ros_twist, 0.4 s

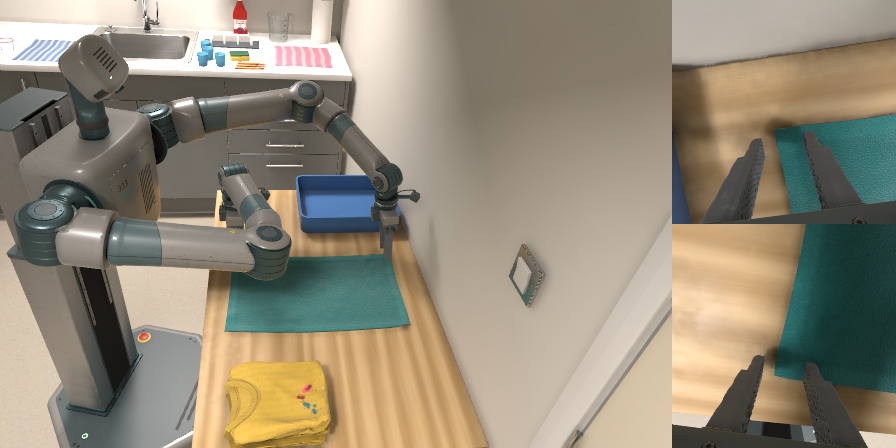R 316 166 810, 1 -4 -100, 28 -96 4, 45. L 756 289 809, 13 -2 -99, 27 -96 6, 45. Base. Camera 704 -914 1798, -7 79 -61, 98 16 8

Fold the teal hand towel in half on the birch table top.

right_twist: {linear: {x: 0.000, y: 0.000, z: -0.028}, angular: {x: 0.00, y: 0.00, z: 0.00}}
right_gripper: {position: 0.045}
left_twist: {linear: {x: 0.001, y: 0.000, z: -0.029}, angular: {x: 0.03, y: 0.07, z: 0.00}}
left_gripper: {position: 0.045}
cmd_vel: {linear: {x: 0.000, y: 0.000}, angular: {z: 0.000}}
